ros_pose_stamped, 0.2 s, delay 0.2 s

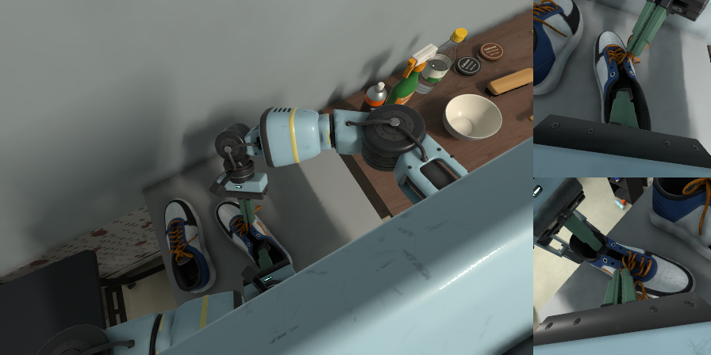R 474 -15 103, -56 37 -74, 69 70 -18, 3. L 378 12 91, 67 -16 -73, -20 -98 2, 0. Base. Camera 307 -37 744, 33 -11 -94, -59 -80 -11
right_pose: {position: {x: 0.4741, y: -0.0146, z: 0.1033}, orientation: {x: -0.386, y: -0.850, z: -0.054, w: 0.355}}
right_gripper: {position: 0.0030}
left_pose: {position: {x: 0.3775, y: 0.0116, z: 0.0911}, orientation: {x: 0.924, y: -0.089, z: 0.367, w: 0.048}}
left_gripper: {position: 0.0000}
base: {forward: 0.0000, left: 0.0000, turn_left: 0.000}

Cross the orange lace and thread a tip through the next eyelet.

right_pose: {position: {x: 0.4723, y: -0.0147, z: 0.1010}, orientation: {x: -0.391, y: -0.839, z: -0.063, w: 0.374}}
right_gripper: {position: 0.0060}
left_pose: {position: {x: 0.3776, y: 0.0117, z: 0.0910}, orientation: {x: 0.924, y: -0.089, z: 0.367, w: 0.048}}
